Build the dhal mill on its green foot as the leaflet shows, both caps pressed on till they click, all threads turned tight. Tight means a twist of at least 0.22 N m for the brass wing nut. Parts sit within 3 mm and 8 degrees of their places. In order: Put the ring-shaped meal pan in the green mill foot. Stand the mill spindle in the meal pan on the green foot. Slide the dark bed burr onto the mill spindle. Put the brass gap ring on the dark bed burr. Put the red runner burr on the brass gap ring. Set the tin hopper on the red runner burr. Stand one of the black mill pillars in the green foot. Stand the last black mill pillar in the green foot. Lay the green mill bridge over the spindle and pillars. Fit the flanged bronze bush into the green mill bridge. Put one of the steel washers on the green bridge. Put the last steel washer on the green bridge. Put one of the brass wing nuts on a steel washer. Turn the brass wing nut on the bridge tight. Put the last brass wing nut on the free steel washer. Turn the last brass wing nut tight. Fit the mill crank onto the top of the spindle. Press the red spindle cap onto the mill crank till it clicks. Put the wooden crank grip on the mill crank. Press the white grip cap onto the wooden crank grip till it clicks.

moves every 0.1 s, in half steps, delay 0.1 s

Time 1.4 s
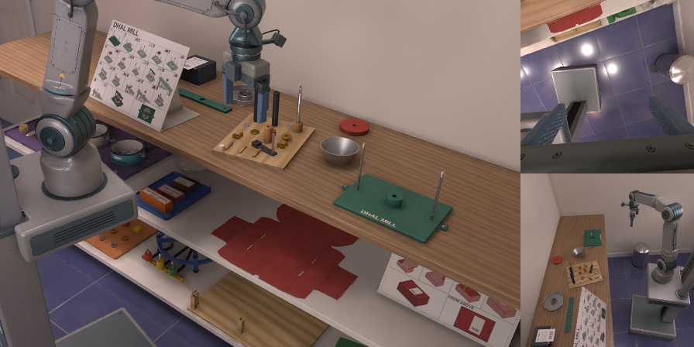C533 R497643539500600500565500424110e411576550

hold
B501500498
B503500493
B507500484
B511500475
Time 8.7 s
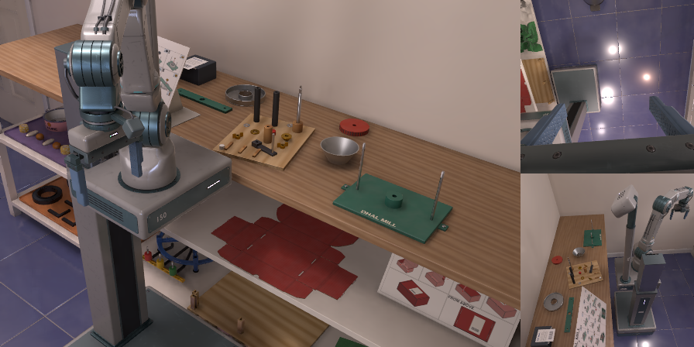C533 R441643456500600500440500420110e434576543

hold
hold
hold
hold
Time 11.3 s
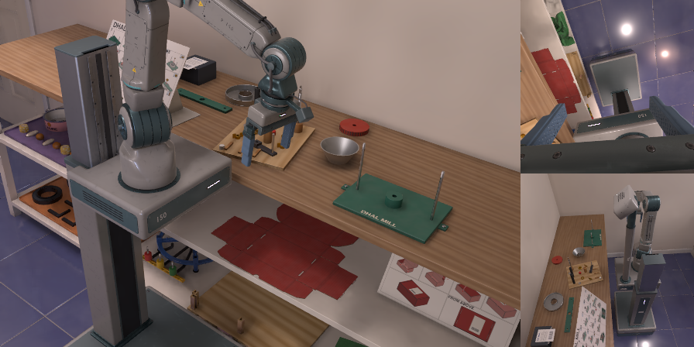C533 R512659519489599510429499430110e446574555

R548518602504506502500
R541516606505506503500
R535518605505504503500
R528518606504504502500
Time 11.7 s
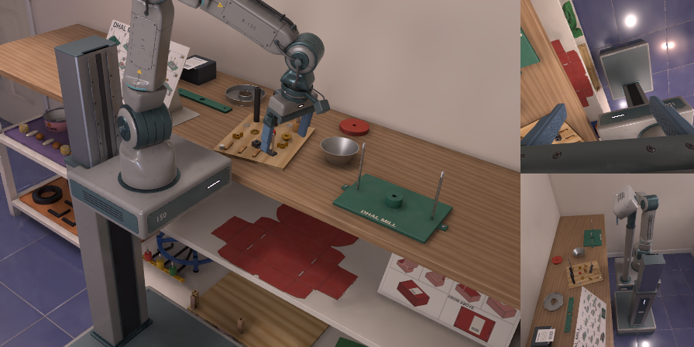C533 R522663541487598514426500433110e449575555

R520518610504504502500e513502502
R512516613505506503500e513502502
R506518609505506503500e512502505
R498518612504504502500
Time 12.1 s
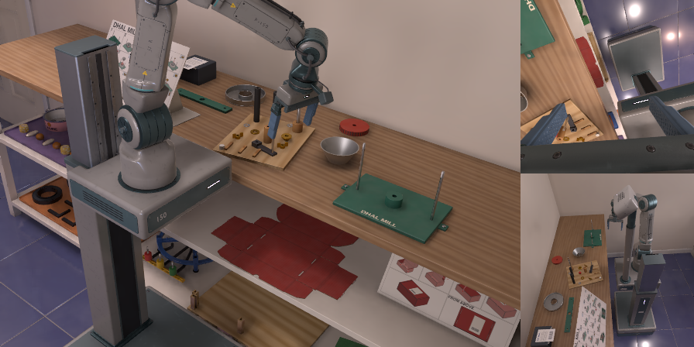C533 R525667565485597517424500435110e453575556

R492518611504504502500
R486516611504504502500
R484518611505504503500
R481518611505504503500
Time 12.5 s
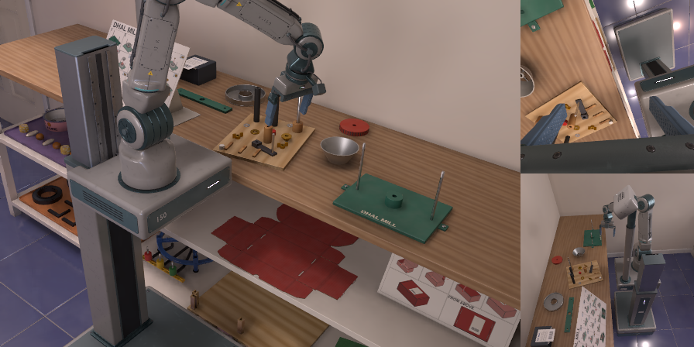C533 R523671589484597520422500438110e455576559

R481516611504506502500
R481516611504506502500
R479518612506504500500
R481518611507504502500
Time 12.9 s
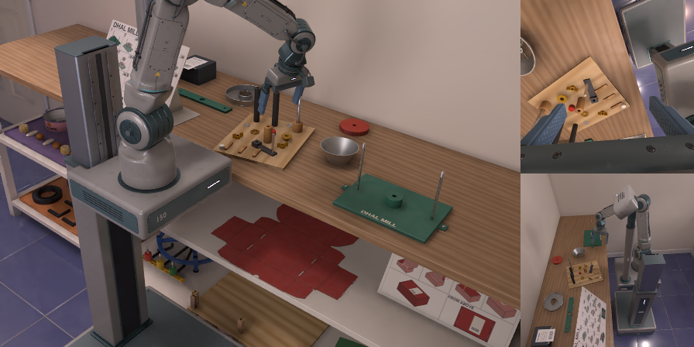C533 R519675613483596523419500441110e460577561

R481518611505504503500
R481518611504504502500
R481518611504504502500
R479516609504504502500e552524531
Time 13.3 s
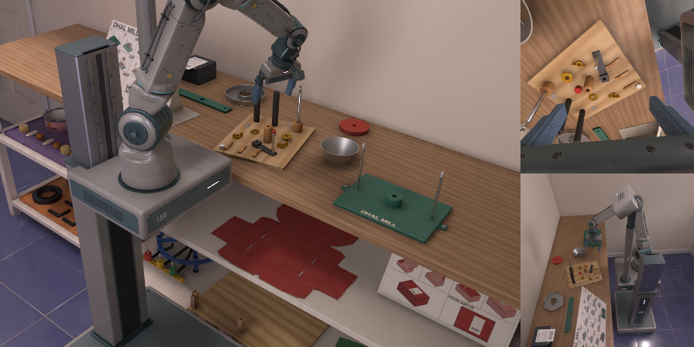C533 R514679637482595526418500443110e470580565

R479518609505506503500
R481518611507506502500
R481518611506504500500
R481518611504504502500
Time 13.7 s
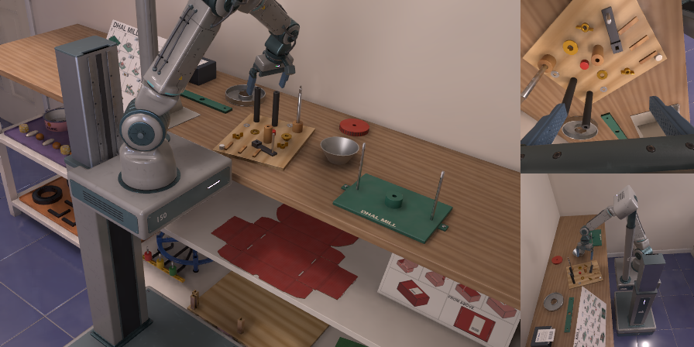C533 R510682661481593530416501446110e481585574

R481518611504504502500
R481518611504504502500
R479516609504506502500
R479516609506506500500
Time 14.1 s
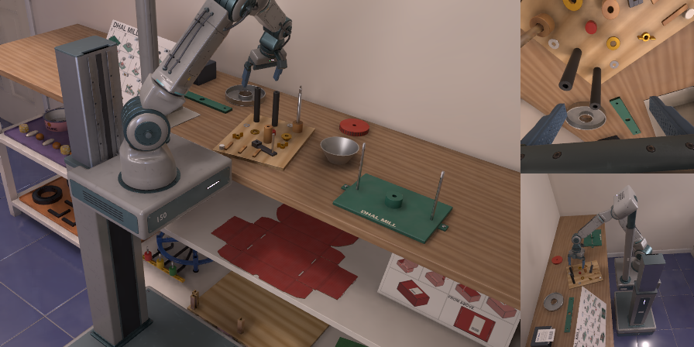C533 R505686685481592533414500449110e488593589

R481518611506504500500
R481518611504504502500
R481518611505504503464e510554577
R479518609507504502500e504556577
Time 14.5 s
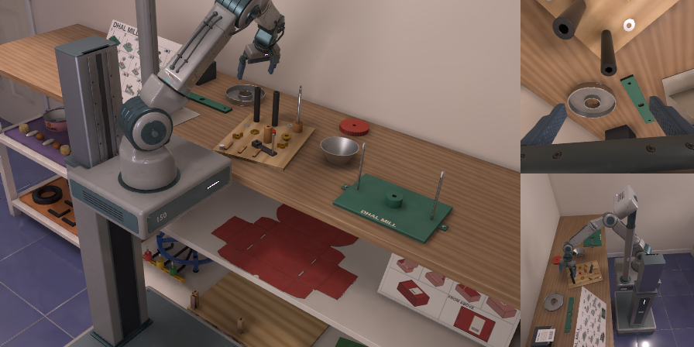C533 R501690709480591536412500452105e490602607

R481518608506506500500e494560580
R482518609504506502500
R482524609504504502500
R484538602507504502500
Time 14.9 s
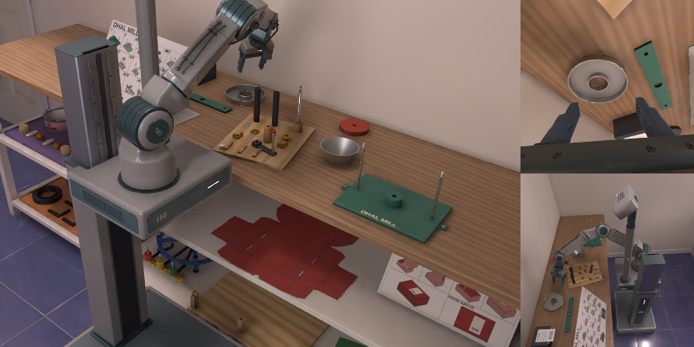C533 R497694732480589540411500455074e489616624

R485554591507506502500
R487570570507506502500
R492578548506506500500
R500568524504504502500
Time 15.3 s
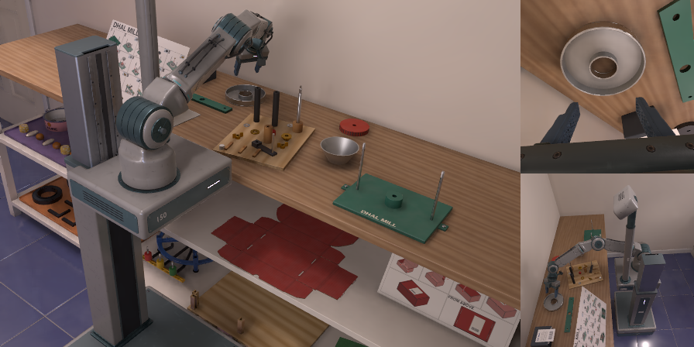C533 R493707750480587544409500458074e485634640

R500546508
R503522500
R501506499
R501500499
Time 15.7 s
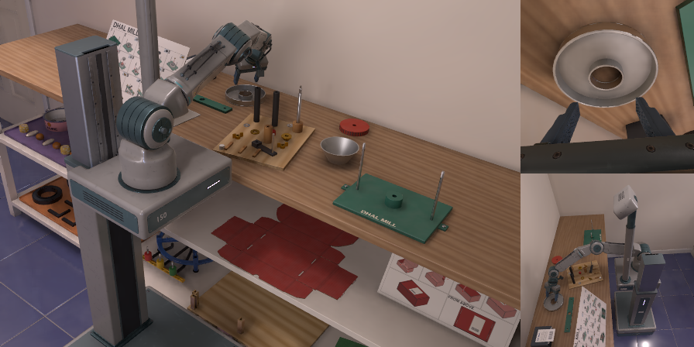C533 R493716752480587545409500459074e485641643

hold
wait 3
R500498497
hold
hold
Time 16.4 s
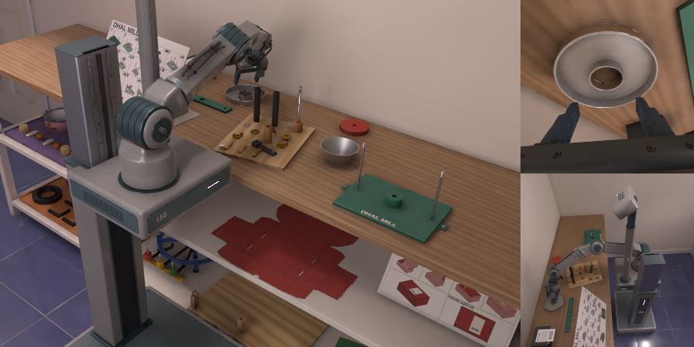C533 R493716752480587545409500459074e485641643

hold
R499518501
R497536500
R497546500
R499546501
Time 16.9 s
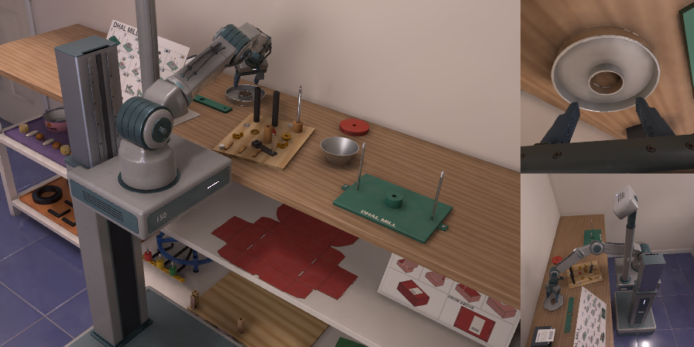C533 R493719752480587545409500459074e485643644

R499542501
R499534499
R499518499
hold
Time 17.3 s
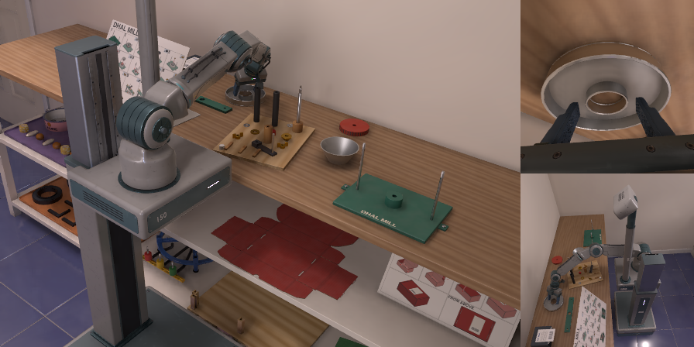C533 R493728752480587545409500459074e485648645

R500500500
R500498500501502499460
R500498500501502499460
R500498500500500500460
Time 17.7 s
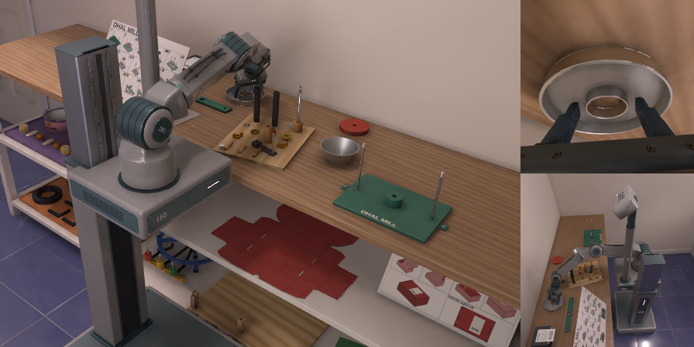C533 R493729752480587546408500460059e485648645

R500500500500500500490
R499498499500500500490
R499498499500500500490
hold
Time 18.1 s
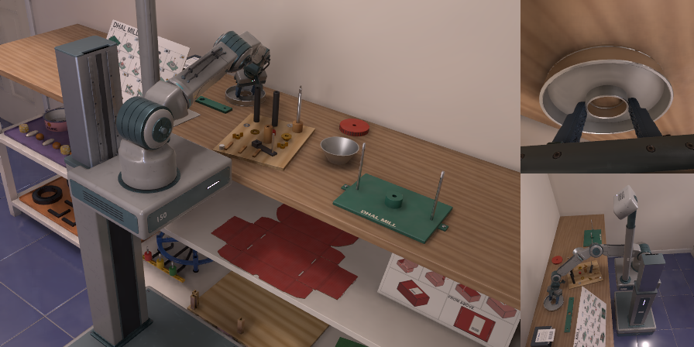C533 R493729752480587546408500460055e485648645

hold
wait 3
R501478499
R501454499
R500424500500502500500
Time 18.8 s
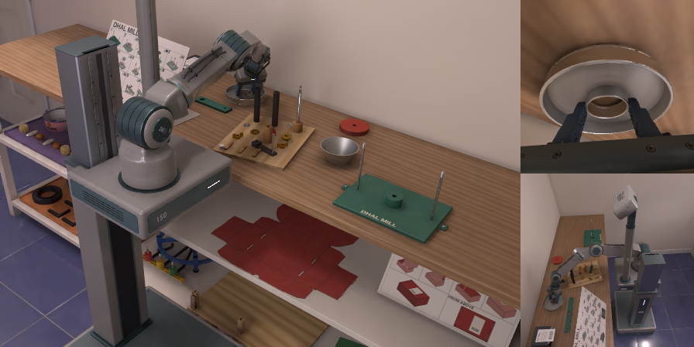C533 R493726752480587546408500460055e485647645

R500404500e497452484
R500392500500504500500
R503390497500504500500
R503388495501504501500
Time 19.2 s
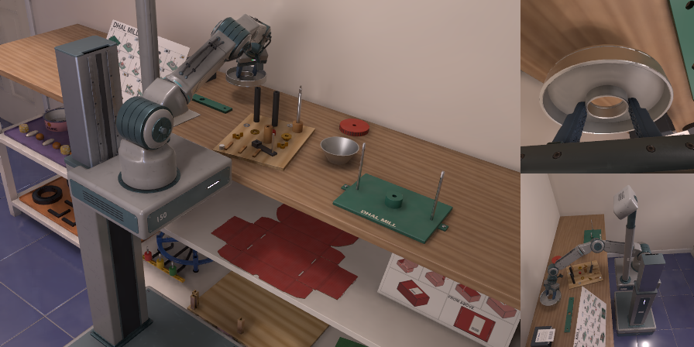C533 R493706752482587546407500462055e484637642

R508392488500504500500
R520400469500504500500
R531414448500506500500
R545438428
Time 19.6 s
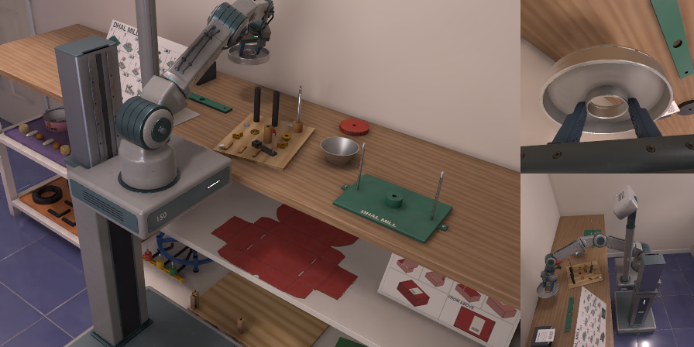C533 R496684748483586547406500465055e482625637

R553460415500504500500
R556482410500504503500
R557494404499504501500e534456421
R557500404500504500500
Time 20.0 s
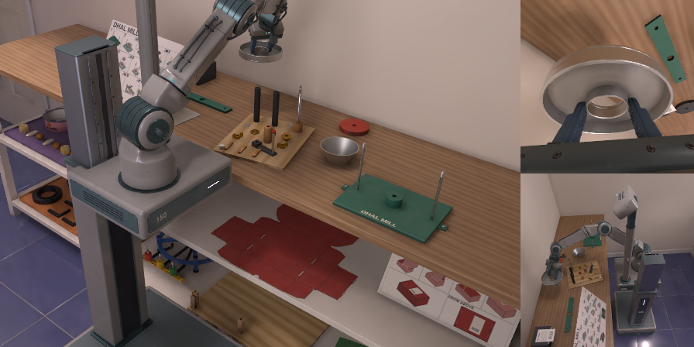C533 R507677730484586548405500469055e487611622

R558500406500504500500
R558498406
R558498406500504500500
R558500406500504500500
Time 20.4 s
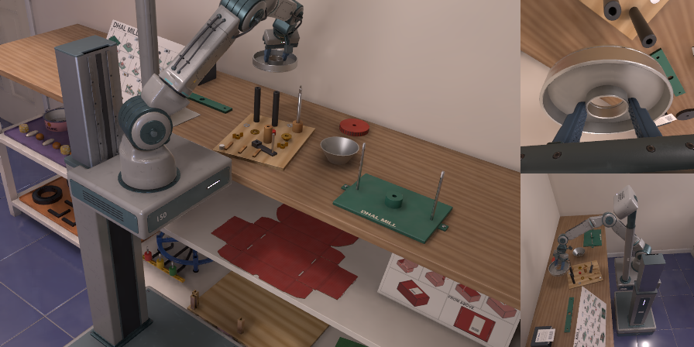C533 R520677709486586548404500471055e493604606

R555500405499504501500
R558500406499504501500e517488434
R558500406500504500500e515492433
R558498406500504500500
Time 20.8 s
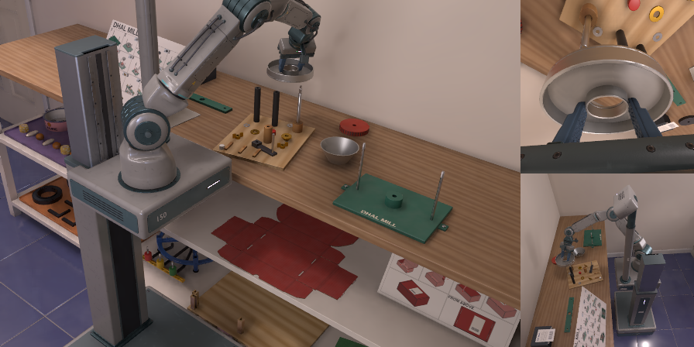C533 R532678689487586549403500474055e496600591

R556498407
R558500406500504500500
R558502406500504500500
R557498404500504500500
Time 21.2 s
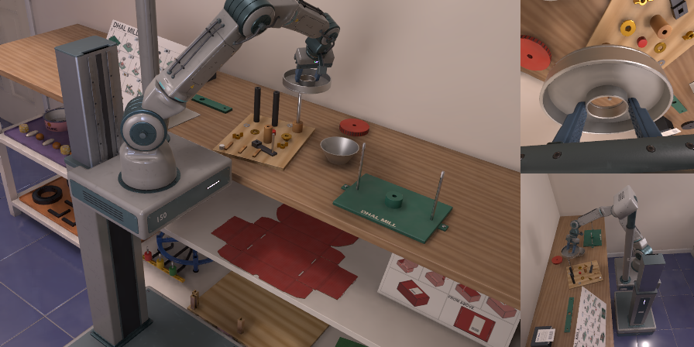C533 R545678669489586549403500477055e498598578

R556498407500504500500
R558500406500504500500e511508450
R558500406500504500500e514512450
R558500406500504500500
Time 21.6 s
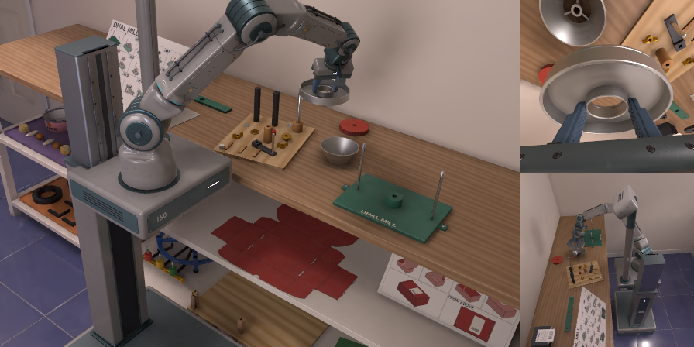C533 R558678649490586549402500480055e499599567

R556500407
R556500407500504500500
R558500406
R558500406500504500500
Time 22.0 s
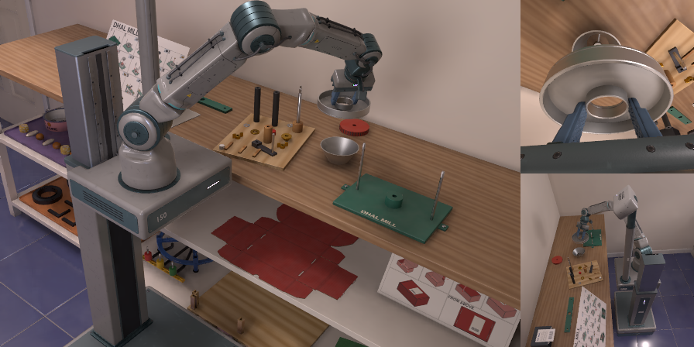C533 R570678629491586550402500482055e502602558

R556502407499504501500
R556500407499504499500e520530466
R558500406499504499500e522534464
R558500406500504500500
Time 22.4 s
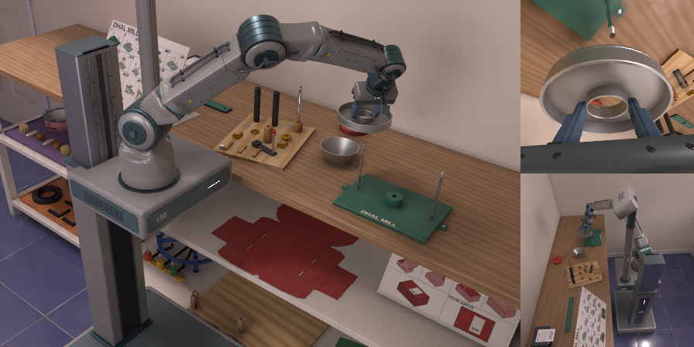C533 R583678609493587550401500485055e506607551

R556504407500504500500
R556512410500504500500
R553524412500506500500
R547548423500506500500
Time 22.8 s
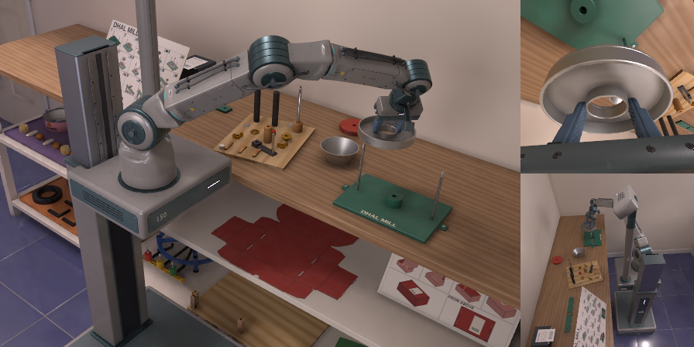C533 R595680589494586550401500488055e512617545

R539572439500504500500
R525592459500504500500
R514602477499506499500
R505600490
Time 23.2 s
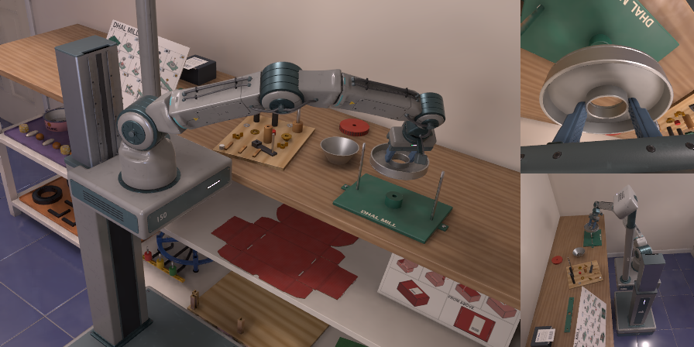C533 R602696577495586550400500491055e518630542

R500590497500504500500e511540485
R500570500
R500546500
R499520501
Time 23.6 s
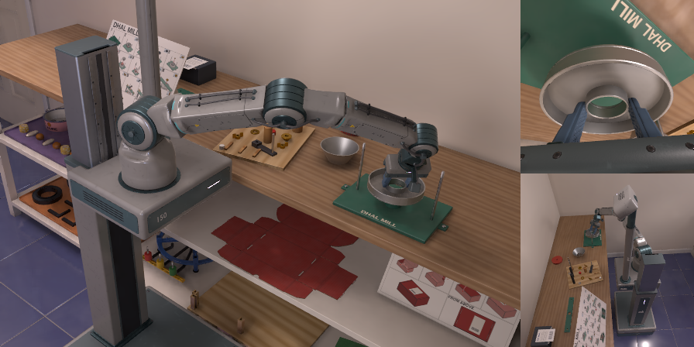C533 R603714577497586550400500494055e520639539

hold
hold
hold
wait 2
R501506501
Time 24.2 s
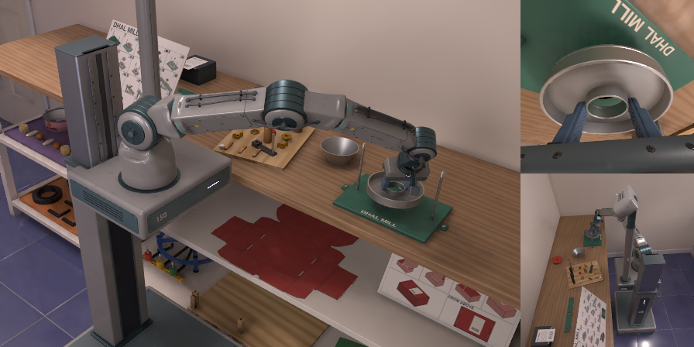C533 R603716577497586550400500494055e521640539

R505514503
R505514503
R503506503
R500506500
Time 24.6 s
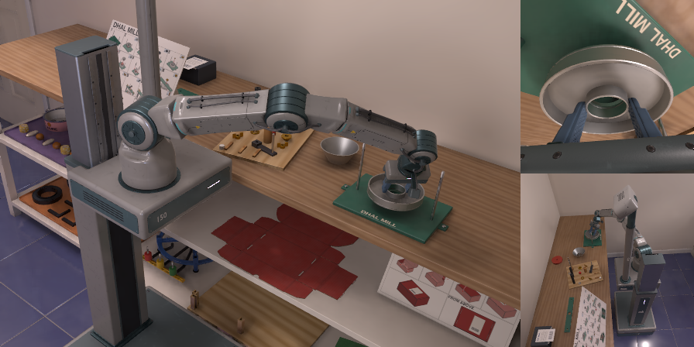C533 R604718577497586550400500494055e522642540

R500512500
hold
hold
hold
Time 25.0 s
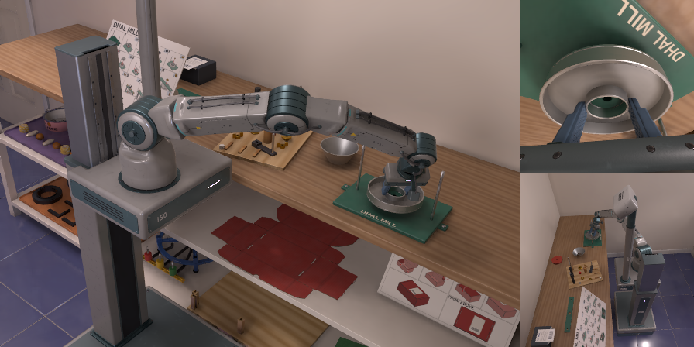C533 R604720578497586550400500494055e522643540

R499498499
R499502499
R499510499
R500520500
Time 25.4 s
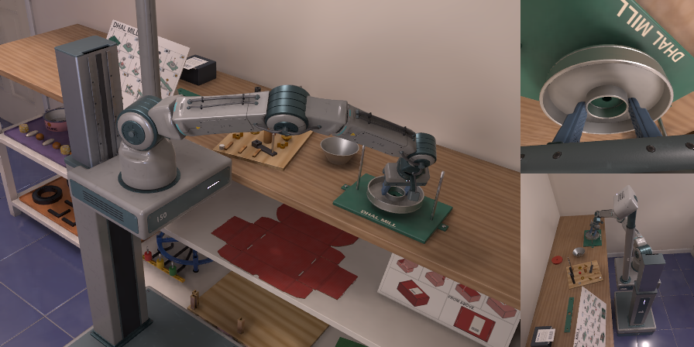C533 R604720577497586550400500494055e522643540

R500524500
R500522500
R499516499
R500510500
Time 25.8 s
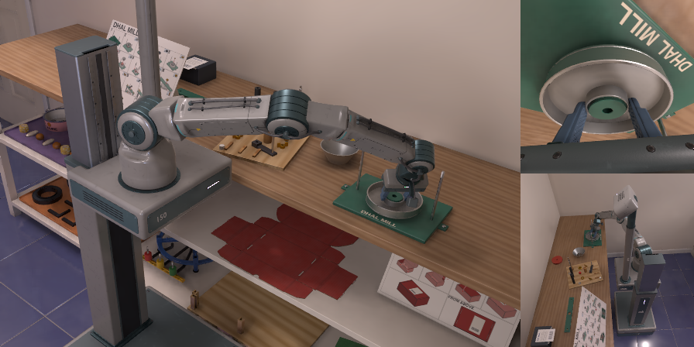C533 R604725578497586550400500494055e523646540

R500504500
hold
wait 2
R499500501499500501511
hold
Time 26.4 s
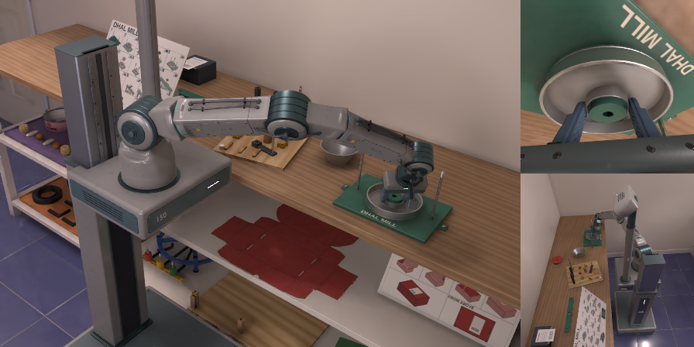C533 R604726577497586550400501494055e523646540

hold
hold
hold
hold
R499478499
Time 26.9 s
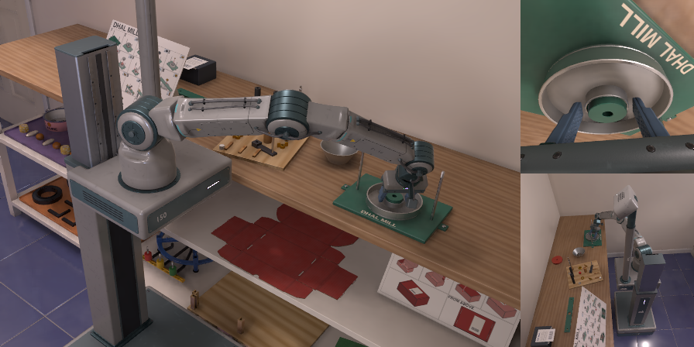C533 R604726578497587550400500494066e523646540

R499454499
R499426499499490499500
R499410499497478497500
R499398501496472498500
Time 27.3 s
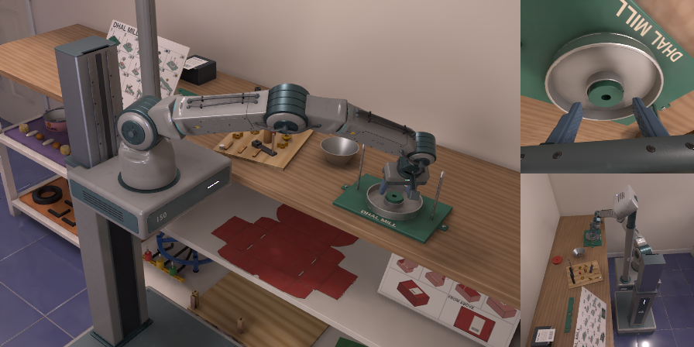C533 R604717577496587549400500491066e522642541

R494394505496468498500
R486398518495466497500
R477408531495464497500
R467424548495462497500
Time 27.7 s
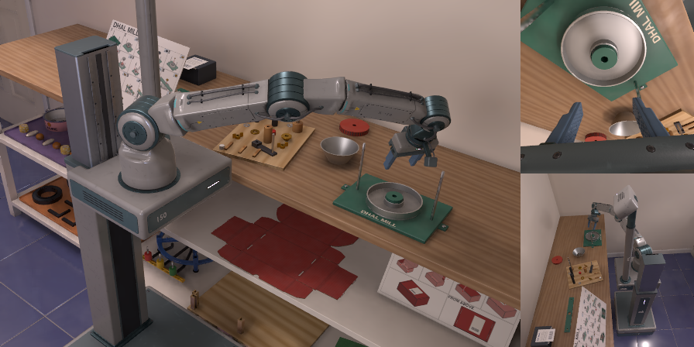C533 R602695579487589545405502469066e522637547

R459444563495462497500
R452464578495464497500e484454527
R444478587495466497500
R444488590495468497500
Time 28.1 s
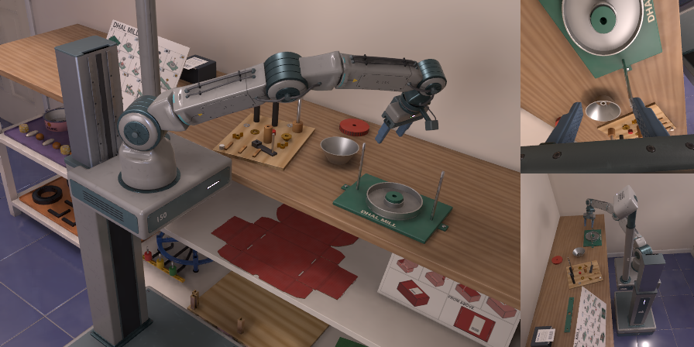C533 R594683592479591536417503444066e520628555

R445492592496470498500
R445496592496470498500
R444496590495470497500
R444494590495470497500
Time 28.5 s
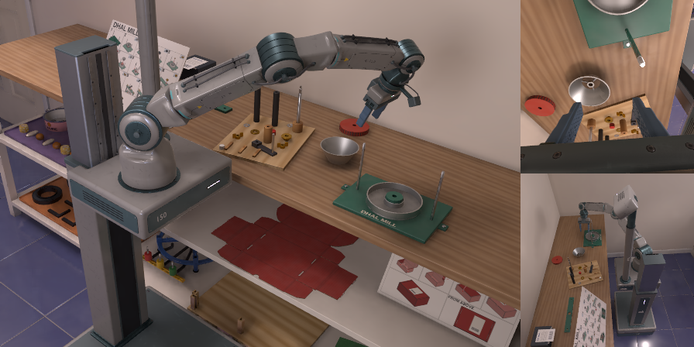C533 R582681611473593527433502426066e516620563

R447494590496468498500
R451496584497466497500e495496542
R454496575499466496500
R458494570500464494500
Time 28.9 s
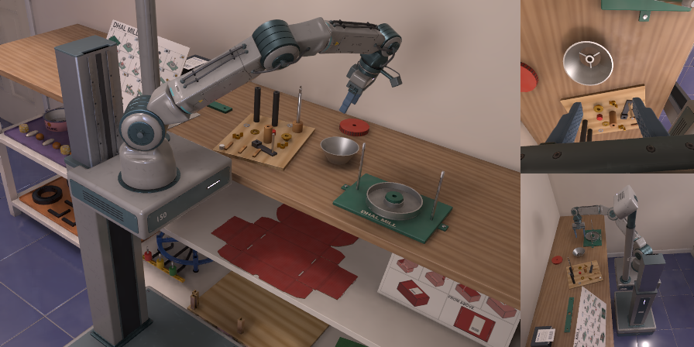C533 R570680631470594516452500412066e514616573

R459494568499462493500
R460496570499464493500
R459496568502464493500
R461496567502462493500
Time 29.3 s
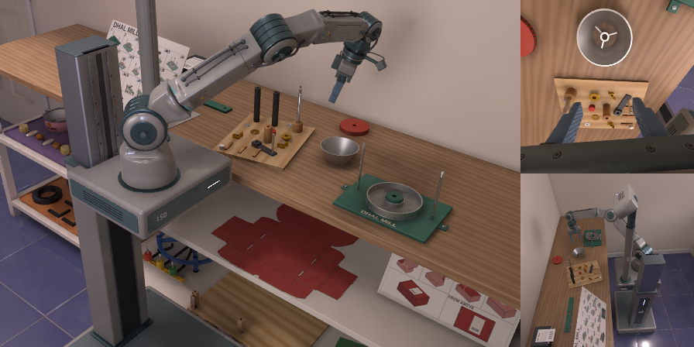C533 R561679645472596508478501403066e512615583

R461496567499462493466
R460496570499464493500
R460496570500464494500
R461496567500464494500
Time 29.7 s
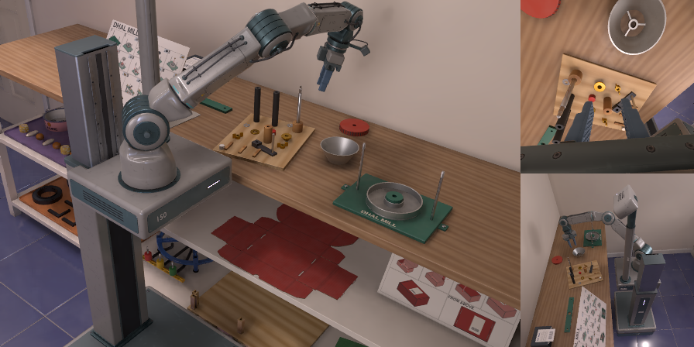C533 R553678660476597501505502400032e509616593

R462496569499464493500
R463496567499464493500
R467496559500468494500e487518546
R475498544502476496500
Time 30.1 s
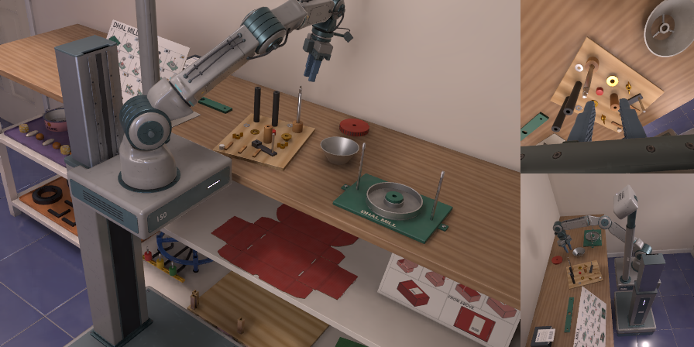C533 R544677675481598494532501405032e506619606

R484498527500484497500
R492498515
hold
hold
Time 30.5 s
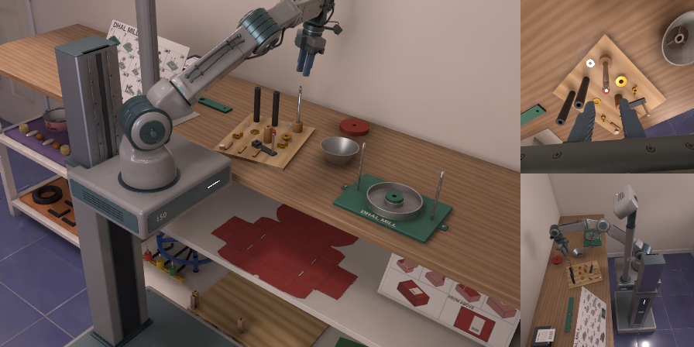C533 R540677682484598492544500410032e504621611

hold
R496518498
R495536497
R496546496
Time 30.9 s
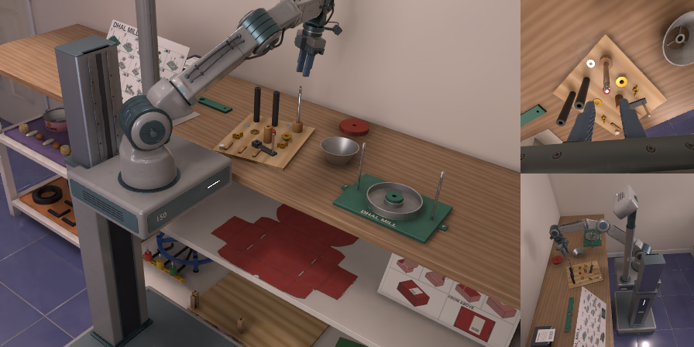C533 R540678682484598492544500410032e504621611

R495548497501500499500
R496548498
R499546499
R500546500
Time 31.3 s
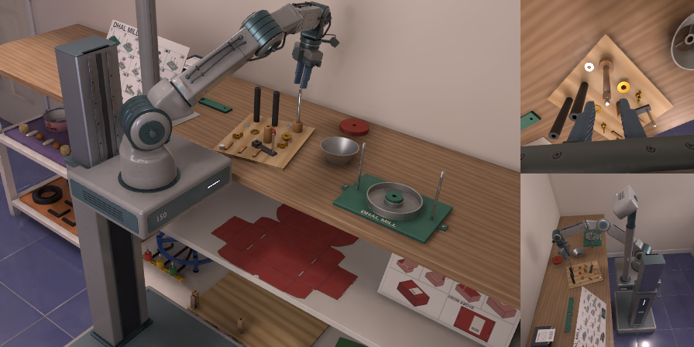C533 R539689681484599493544500410032e506622609

R500546500
R500540500
R499534499
R499518499
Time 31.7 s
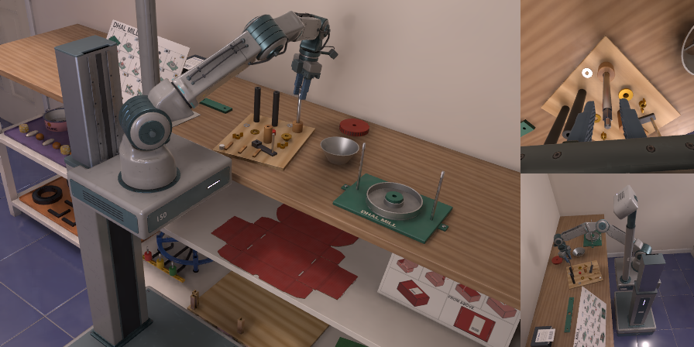C533 R539698681484599493544500410032e508625609

hold
hold
R500500500500500500468
hold
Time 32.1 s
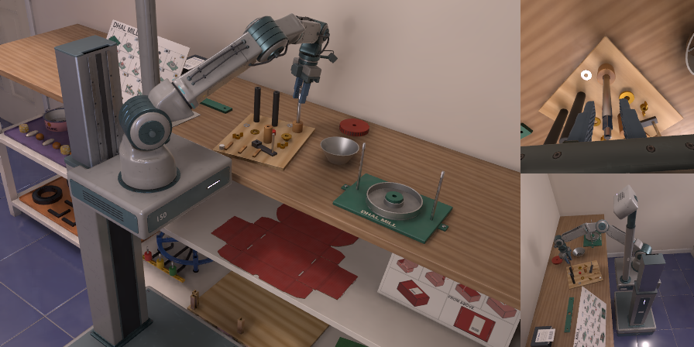C533 R539701681484599493544500410032e508625609

hold
hold
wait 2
R500478500
R500458500
